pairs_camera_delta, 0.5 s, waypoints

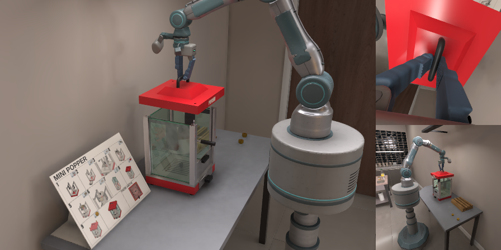R -27 -202 1675, 0 92 39, -89 -18 42, 13. Base. Camera 959, 0 -92 -39

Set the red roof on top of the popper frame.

position x=-12 y=+48 z=+13 rotation rx=+0.2 ry=-1.9 rz=-1.0 grip=-13 | base forward=+0 left=+0 turn_left=+0.0
